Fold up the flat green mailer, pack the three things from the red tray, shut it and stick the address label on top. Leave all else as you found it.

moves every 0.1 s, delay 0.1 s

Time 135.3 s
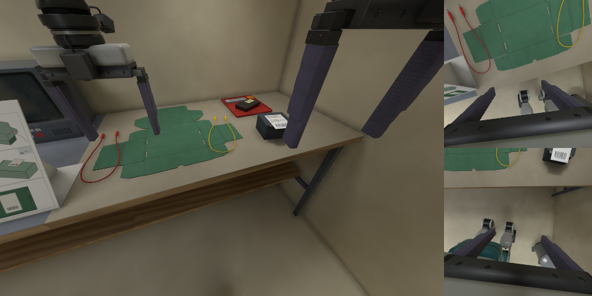C539 R539531296500600500598500518128e604482262 L441548324500600500598500518128e399494263

hold
R500498500 L500499500
R500494500e500494500 L500494500e500494500
R500489500e500488500 L500488500e500488500
R500485500e501484500 L500484500e500483500
R500480500e500481500 L500480500e500481500
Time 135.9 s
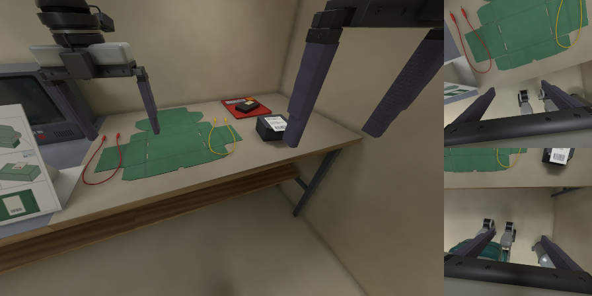C539 R539531296500600500598500518128e603482262 L441548324500600500598500518128e399495263

R500475500e499479500 L500476500e501479500
R500475500e498478499 L500475500e501479500
R500478500e499479499 L500478500e501479500
R500480500e500480500 L500480500e500480500
R500480500e500480500 L500480500e500480500
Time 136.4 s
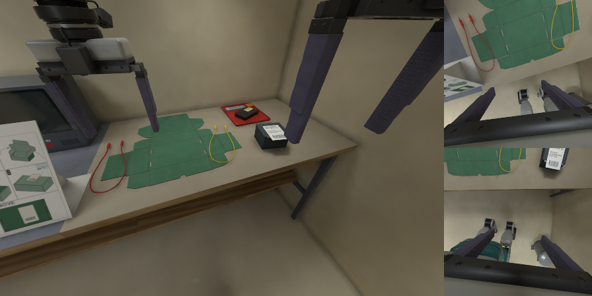C539 R539529297500600500598500518128e603482262 L441546324500600500598500518128e400495263

R500482500e501481500 L500482500e499481500
R500481500e500481500 L500481500e500481500
R500481500e500481500 L500481500e500481500
R500481500e500480500 L500480500e500480500
R500480500e500480500 L500480500e500480500
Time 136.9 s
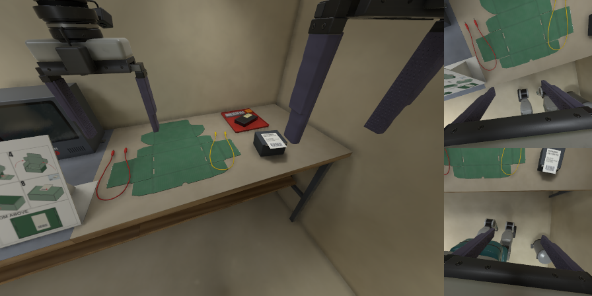C539 R539529296500600500598500518128e603481262 L441546324500600500598500518128e400494263

R500481500e500481500 L500482500e500481500
R500482500e500481500 L500482500e500481500
R500482500e500481500 L500481500e500481500
R500482500e500481500 L500481500e500481500
R500481500e500481501 L500482500e500481500
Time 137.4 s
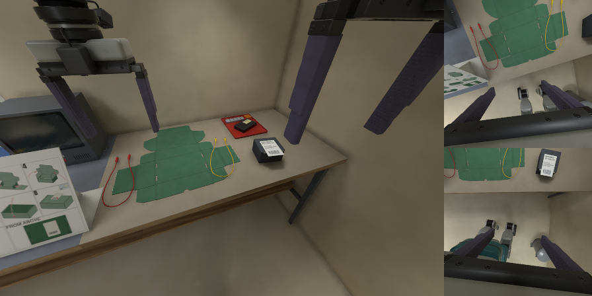C539 R539529296500600500598500518128e603482262 L441546324500600500598500518128e400495263

R500480500e500480500 L500480500e500480500
R500480500e500480500 L500480500e500480500
R500482500e501481501 L500483500e499481500
R500487500e502482501 L500487500e498482500
R500492500e501488500 L500492500e498488500
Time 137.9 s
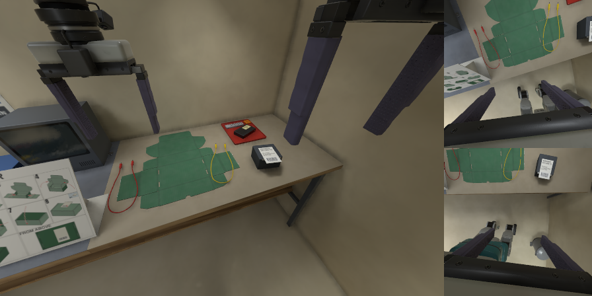C539 R539530297500600500598500518128e603483262 L441547324500600500598500518128e399495263

hold
hold
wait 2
L500499500
hold
R499500500500501501500
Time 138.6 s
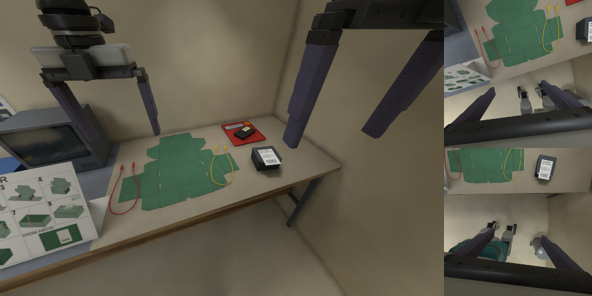C539 R539531296500600500598500518128e604482262 L441548324500600500598500518128e399494263

R497500499499503503500
R494501497498506506500e505501495
R491501497498508509500e507502491
R489500497497511512500e509504490
R486498497495514515500e512506488
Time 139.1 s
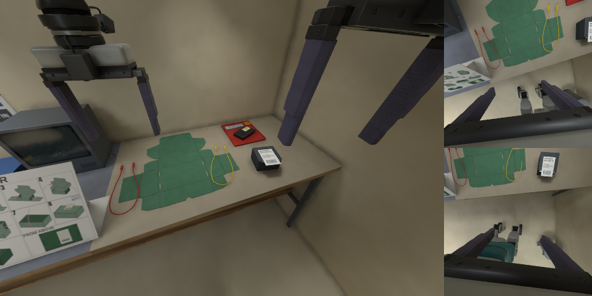C539 R536531295488599498599512508128e607483259 L441548324500600500598500518128e399494263

R482496497494517518500e513507487
R479492498492520521500e515509485
R477487500489523524500e517511484
R476481503487525527500e518514484
R476473507485526529500e519517483
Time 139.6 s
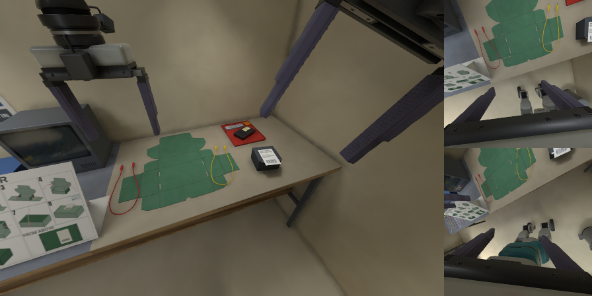C539 R526528294454589495586543472128e613487252 L441548324500600500598500518128e399494263

R478466512482527532500e519520484
R483460518478528534500e519523485
R491455524474528536500e519526486
R500452530471527538500e518528488
R509453536467526540500e517530491
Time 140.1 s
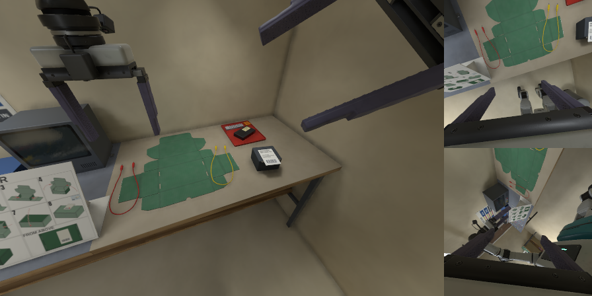C539 R516508303410543506521555419128e624498244 L441548324500600500598500518128e399494263

R519458542463524541500e515532494
R527467547461521541500e513533498
R532480550458518540500e511533503
R534496551456515539500
R532512551455513537500
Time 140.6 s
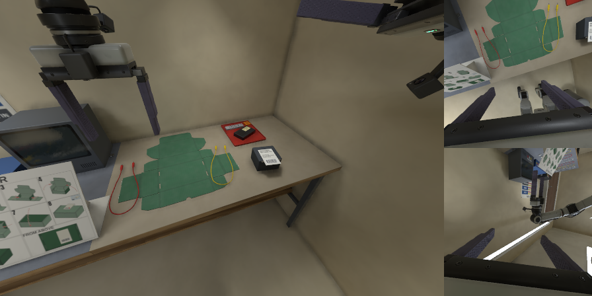C539 R527488327409485539465476410128e632515241 L441548324500600500598500518128e399494263

R525528548453511536500
R516542542451508535500
R504552533451505533500
R491557522451502529500
R479559510452500525500
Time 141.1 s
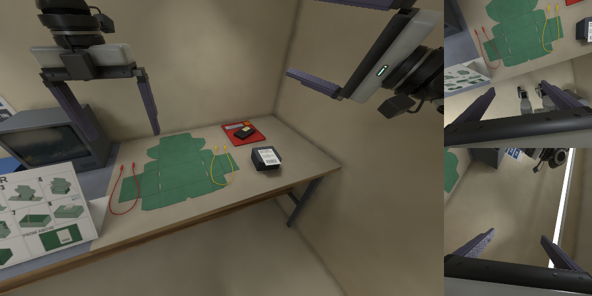C539 R538506351433484572500402478128e634532248 L441548324500600500598500518128e399494263

R471561498454499520500e494518527
R466558487458498515500e493514526
R465555479461497510500e492509525
R466551472464497505500e491505525
R470545468469497502500e492503521
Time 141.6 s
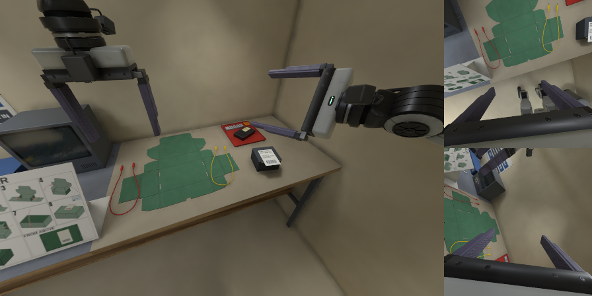C539 R522539348430523568533426559128e630542262 L441549324500600500598500518128e399494263

R476538468473497500500e491501519
R482531470477497498500e493500516
R487525473482498497500
R491519479487498497500
R494512486491499498500
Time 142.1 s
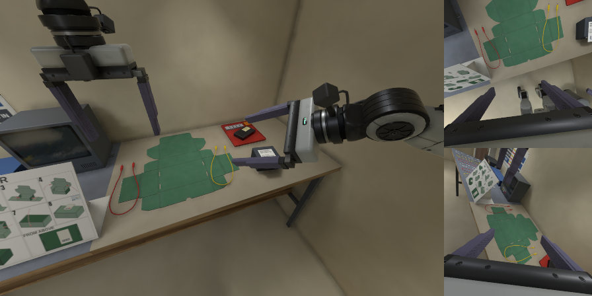C539 R510558331428552546530463588128e626542272 L441548324500600500598500518128e399494263

R497506493495499499500
R499502497
hold
hold
hold
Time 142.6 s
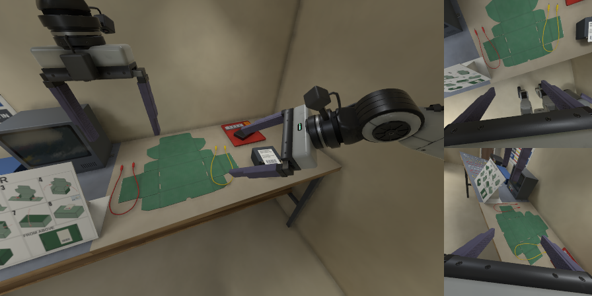C539 R508562327428557540528470591128e625542274 L441548324500600500598500518128e399494263

R500501501
R498503500497501499500e496497506
R496506498492502497500e494494512
R494510497487502496500e489492518
R493513494484502493500e484491524
R494515491482503490500e478487528 Le501499500
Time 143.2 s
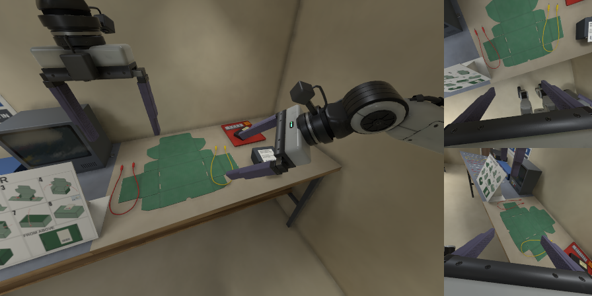C539 R506566326432566533529483594128e622540279 L441548324500600500598500518128e399494263

R497515488480504486500e474480529
R501512486481505482500e471475529
R506508485483506479500e468468526
R512504485485507477500e469463520
R517499487488508477500e469462514
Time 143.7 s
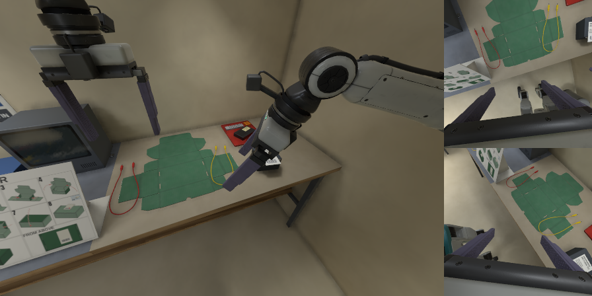C539 R507572319460591510537505593128e607528294 L441548324500600500598500518128e399494262

R519494490491509478500e471464509
R518490492494508480500e474468505
R516490494496507484500e479475502
R512492496498505489500e485482500
R506495498499503494500e492490500
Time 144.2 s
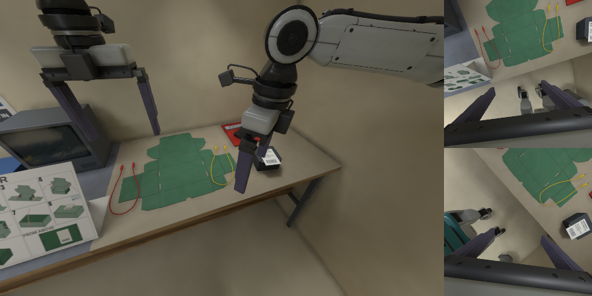C539 R516568314496600501552501585128e593510298 L441548324500600500598500518128e399494263

Re496496500
hold
hold
R500500500
B500500495
B500500484
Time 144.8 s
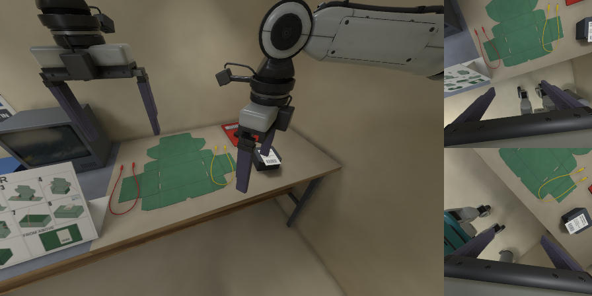C539 R517567314500600500554500584128e591507298 L441548324500600500598500518128e399494263

B500500471
L502500501 B500500458
R501500500 B500500447
R502500500 B500500438
B500500432
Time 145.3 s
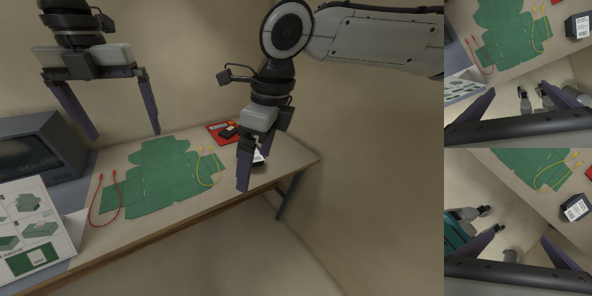C539 R517567314500600500554500584128e591507298 L441548324500600500598500518128e400494263

B500500429
B500500429
B500500431
B500500435
B500500443
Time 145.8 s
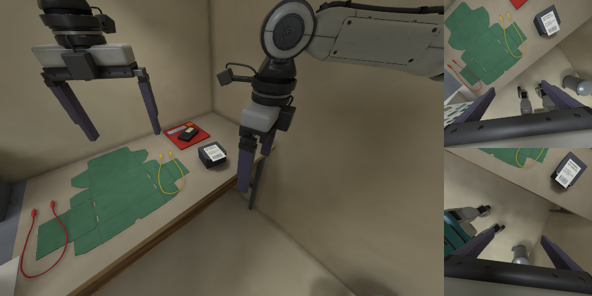C539 R518567314499600500554500584128e591507298 L441548324500600500598500518128e400494263

B500500453
R499500500 B500500465
B500500478
R499500500 L499500500
R498500500 L498500499 B506500499
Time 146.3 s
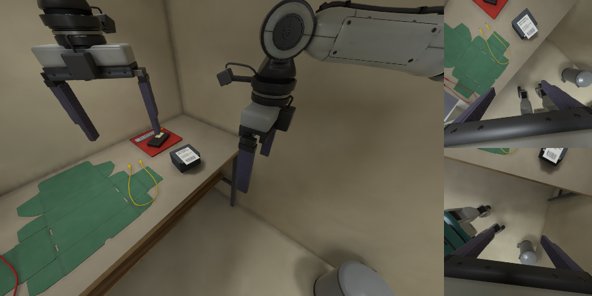C539 R518567314499600500554500584128e591507298 L441548324500600500598500518128e399494263

B517500501
B529500500
B539500500
B547500500
B554500500
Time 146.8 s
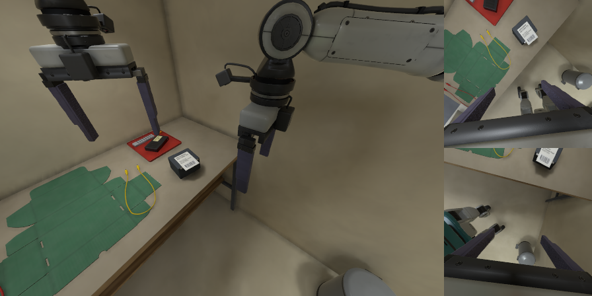C539 R517567314500600500554500584128e591507298 L441548324500600500598500518128e399494263

B560500500
B563500500
B564500500
B562500500
B558500500
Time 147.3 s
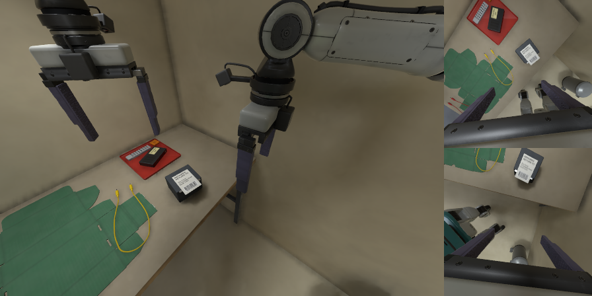C539 R517567314500600500554500584128e591507298 L441548324500600500598500518128e399494262

B553500500
B545500500
B536500500
B526500500
B515500500
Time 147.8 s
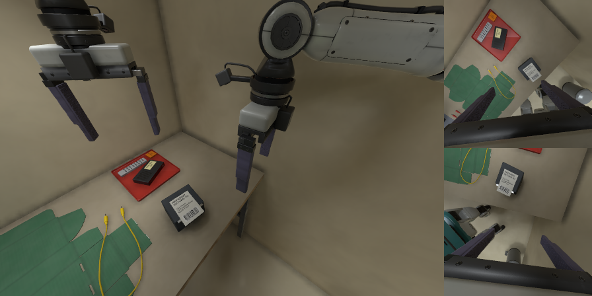C539 R517567314500600500554500584128e591507298 L441548323500600500598500518128e399494262

B504500502
B499500508
B499500518
B500500529
B501500539
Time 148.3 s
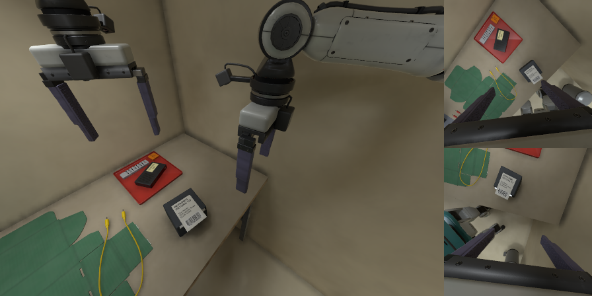C538 R517567314499600500554500584128e590507298 L441548324500600500598500518128e399494263

R499500500 L499500500 B501500547
B501500555
L499500499 B500500562
B500500568
B500500573
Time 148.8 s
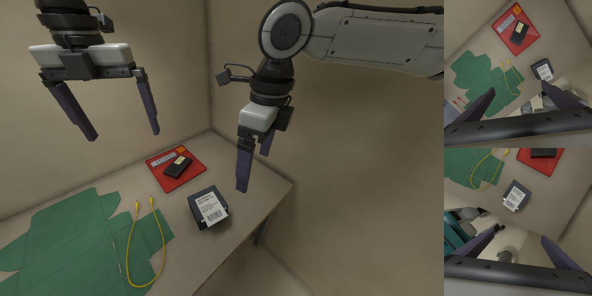C539 R517567314500600500554500584128e590507298 L441548323500600500598500518128e399494262

R499500500 B500500576
R499500500500499500500 B500500577
B500500576
B500500575
B500500572
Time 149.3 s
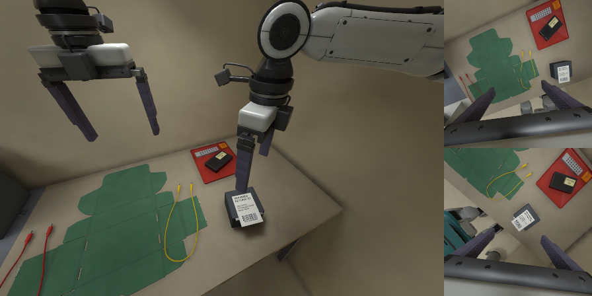C539 R517567314500600500553500585128e590507298 L441548323500600500598500518128e399494262

B500500568
B500500562
R501500500 B500500555
B500500548
B500500539
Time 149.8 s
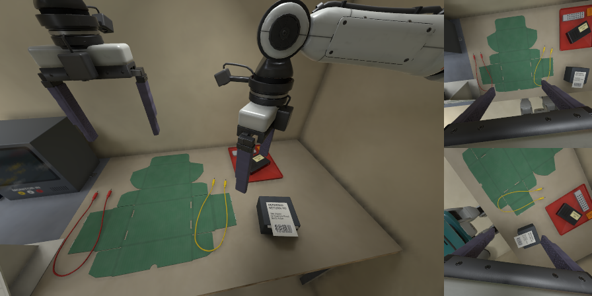C539 R517567314500600500553500585128e590507298 L441548323500600500598500518128e399494262

B500500529
R501500500500501500500 L501500501 B500500519
hold
R501500500
L501500500
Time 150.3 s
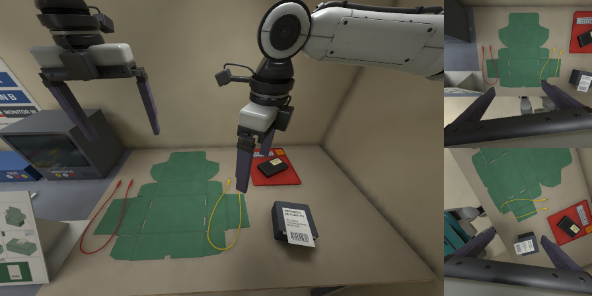C539 R517567314500600500554500584128e591507298 L441548324500600500598500518128e399494263

hold
hold
R492518493500497500480
R484537486500494500461
R481544484500494500500
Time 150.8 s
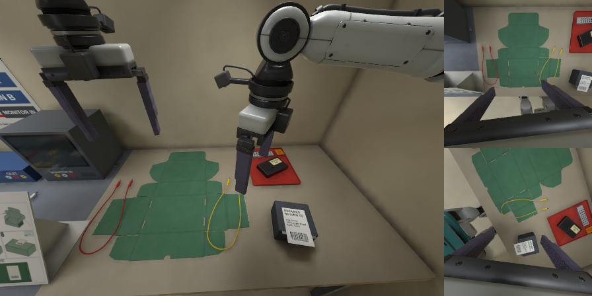C539 R516570313500600500552500585128e590508299 L441548324500600500598500518128e399494263

R480542484500494500460e483512512
R481542483500493500460e481512512
R481542483500493501460e480515512
R481542484500494501463e478518512
R482542484500494500464e476518511
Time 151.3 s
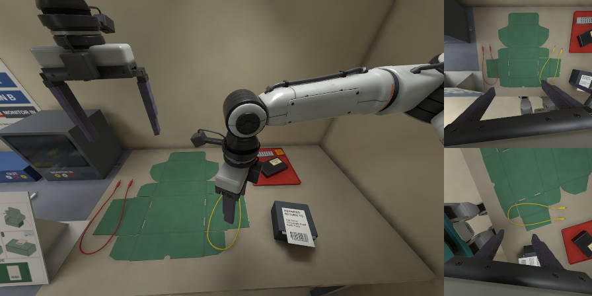C539 R505595303500600500541500591066e579516306 L441548324500600500598500518128e399494263

R482542485500494500500e477519510
R484541487500495501497e477521508
R488540491500495501500e481521506
R491539494500496501497
R494539495500497501500
